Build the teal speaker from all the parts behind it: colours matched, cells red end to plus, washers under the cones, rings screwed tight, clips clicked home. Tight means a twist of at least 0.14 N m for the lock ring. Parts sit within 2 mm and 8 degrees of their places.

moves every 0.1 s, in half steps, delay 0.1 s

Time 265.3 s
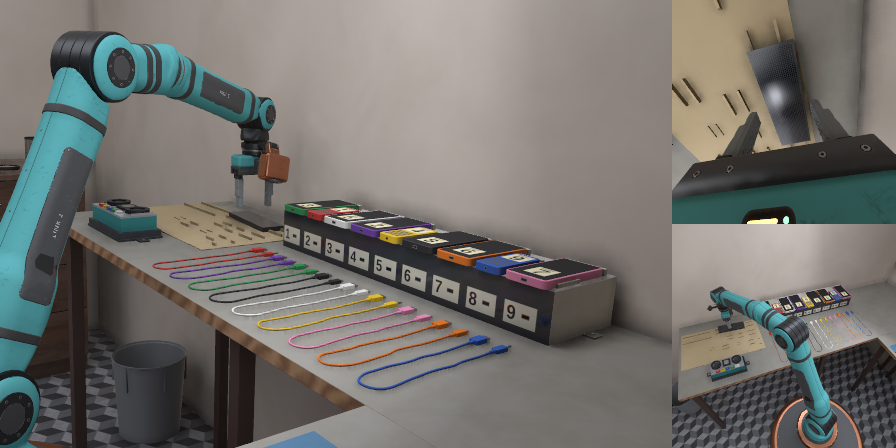C512 R455578677501600499582500558071

R504506493505498503500
R507522490507498504500
R507534490506498506500
R503538495504498505500
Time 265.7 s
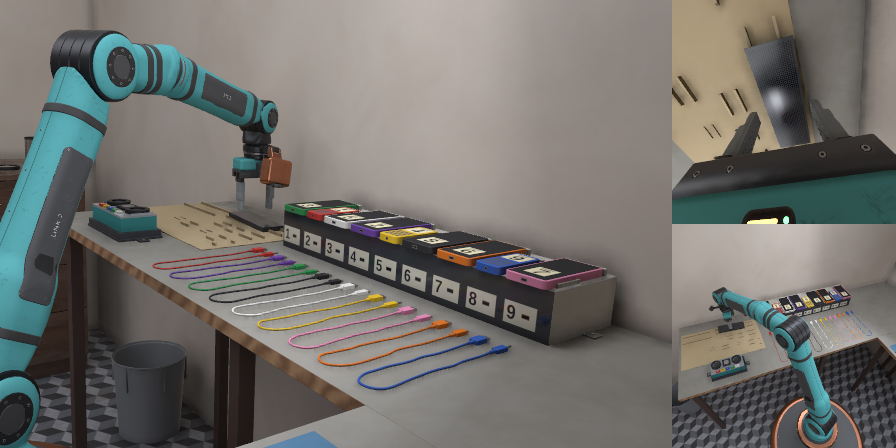C512 R455579677500600501581500558071

R501530498
R498518499
R499508497
hold
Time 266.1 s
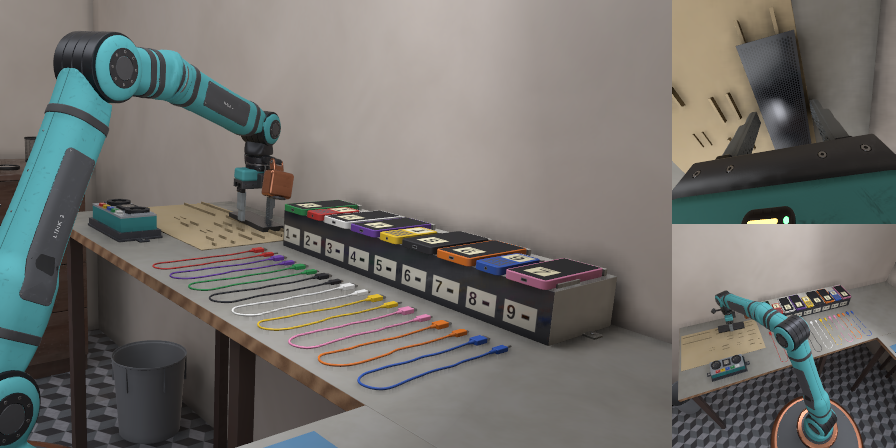C512 R456586676497600503581501559071

R499498497
hold
R498496499501500498477
hold
hold
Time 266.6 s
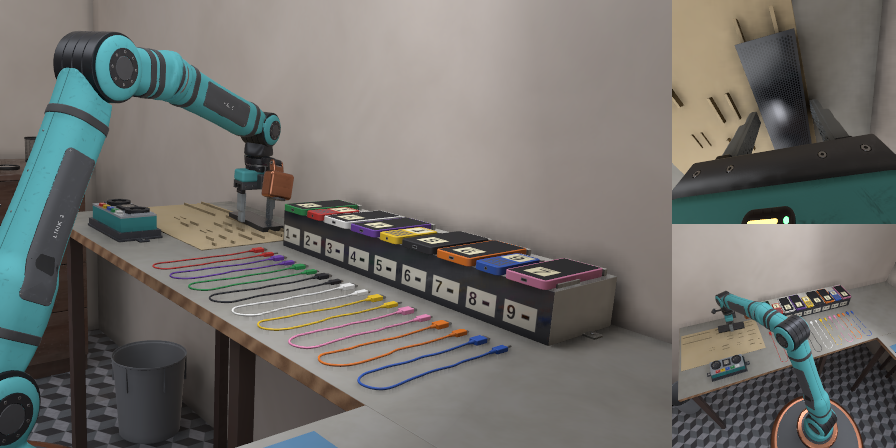C512 R456586676498600503581500559067

hold
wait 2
R498484496
R492468495
R474446485
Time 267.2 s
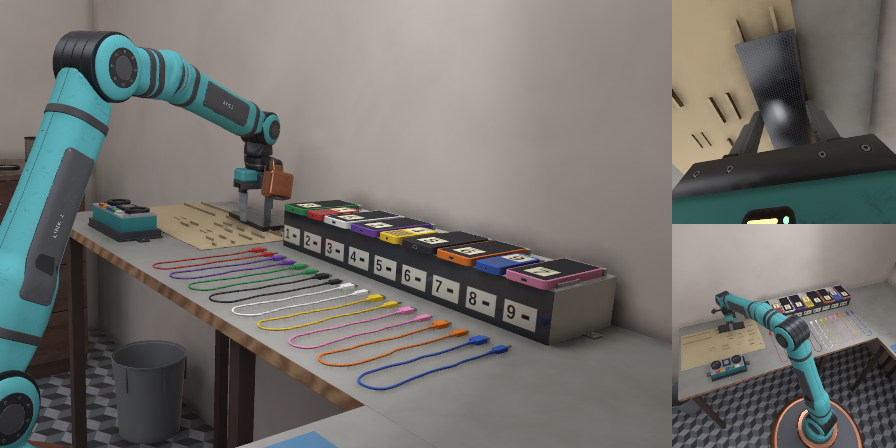C512 R456585676498600503581500559059

R450434474
R420442462
R394458450498498499500
R378474442
